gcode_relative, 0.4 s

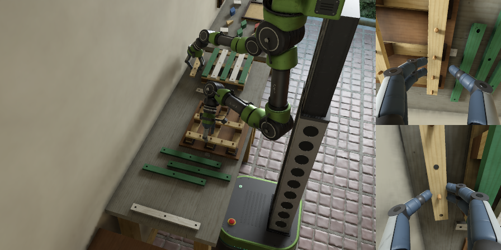R 548 -430 895, 0 0 -100, -100 -5 0, 25, tips 0 -20 144, 12 22 146, -12 22 146. L 323 133 941, 0 -4 -100, 4 100 -4, 42, tips 0 30 145, 12 -29 147, -12 -29 147. Base. Camera 60 1356 2231, 20 -68 -70, -96 -29 0

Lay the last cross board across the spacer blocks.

T1 G91 G1 X-39.8 Y83.9 Z38.2 A-0.1 B0.4 C18.5 S10.3
T2 G91 G1 X71.4 Y60.0 Z-8.1 A1.5 B-0.1 C-0.7 S42.1
